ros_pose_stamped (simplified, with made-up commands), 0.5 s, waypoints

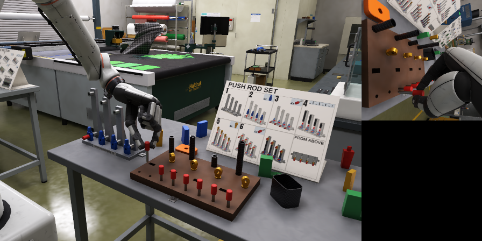R 547 -26 110, -40 -43 -81, 69 -73 5, 1, tips 21 51 176, 23 82 178, 9 64 89, -14 60 79, -31 59 72. Base. Camera -54 -539 462, 79 51 -33, 55 -83 2
pose: {position: {x: 0.5470, y: -0.0258, z: 0.1100}, orientation: {x: 0.887, y: 0.344, z: -0.276, w: 0.135}}
gripper: {position: 0.0011}
thumb: {thumb_x: 0.0213, thumb_y: 0.0509, thumb_z: 0.1758}
index: {index_x: 0.0226, index_y: 0.0825, index_z: 0.1776}
middle: {middle_x: 0.0094, middle_y: 0.0640, middle_z: 0.0888}
ring: {ring_x: -0.0144, ring_y: 0.0600, ring_z: 0.0794}
little: {little_x: -0.0311, little_y: 0.0591, little_z: 0.0720}
base: {forward: 0.0000, left: 0.0000, turn_left: 0.000}

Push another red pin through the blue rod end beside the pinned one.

pose: {position: {x: 0.5393, y: 0.0592, z: 0.1116}, orientation: {x: 0.956, y: 0.252, z: -0.068, w: 0.136}}
gripper: {position: 0.0000}
thumb: {thumb_x: 0.0229, thumb_y: 0.0626, thumb_z: 0.1720}
index: {index_x: 0.0245, index_y: 0.0704, index_z: 0.1738}
middle: {middle_x: 0.0093, middle_y: 0.0640, middle_z: 0.0886}
ring: {ring_x: -0.0147, ring_y: 0.0604, ring_z: 0.0790}
little: {little_x: -0.0304, little_y: 0.0591, little_z: 0.0719}
base: {forward: -0.0002, left: -0.0002, turn_left: -0.001}
